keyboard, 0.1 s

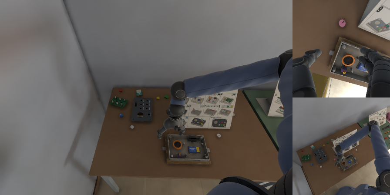R 150 820 434, 0 100 0, 96 0 27, 117, tips 0 -73 177, 15 67 178, -15 67 178. Base. Camera 923, 0 74 67, 100 0 0

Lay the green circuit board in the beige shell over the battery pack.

> a16 r1 w14 e5 x16 thumb 0 3 0 index 0 -3 0 middle 0 -3 0
